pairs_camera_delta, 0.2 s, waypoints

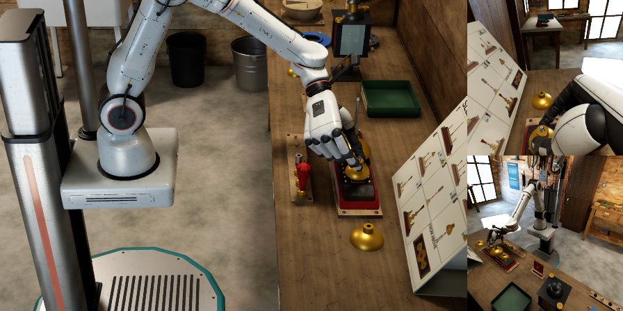R 312 13 1627, 57 77 28, -34 53 -78, 7, tips 22 46 176, 22 85 178, 9 64 89, -14 60 80, -31 59 73. Base. Camera 1040, -1 -82 -57

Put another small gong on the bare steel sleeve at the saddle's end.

position x=-2 y=-2 z=-1 rotation rx=+0.1 ry=+0.0 rz=+0.0 grip=+2 thumb thumb_x=+0 thumb_y=-2 thumb_z=+0 index index_x=+0 index_y=+0 index_z=+0 middle middle_x=+0 middle_y=+0 middle_z=+0 ring ring_x=+0 ring_y=+0 ring_z=+0 little little_x=+1 little_y=+0 little_z=+0 | base forward=+0 left=+0 turn_left=+0.0
